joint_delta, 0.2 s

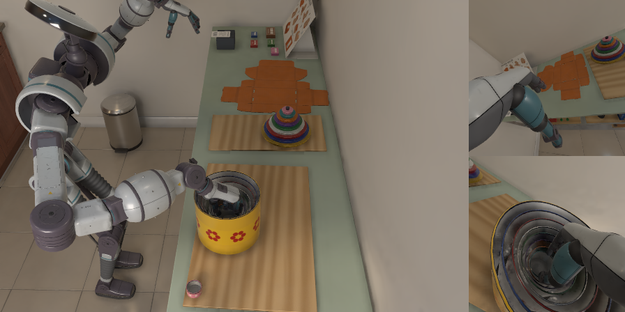R joints 87 74 -76 116 55 -55 49, 676 -350 110, 0 6 -100, 100 6 1, 29, tips 20 25 153, 22 94 154, 9 55 80. L joints 1 65 64 135 71 -109 37, 404 555 370, 0 0 -100, -92 -38 0, 119, tips 21 14 152, 30 -130 154, 6 -130 154. Torso joints 492. Base. Camera 796 -1473 1373, -6 75 -66, 100 6 -2

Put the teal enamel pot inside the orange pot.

R502498501498502498498485t501510499i501490499m500499505
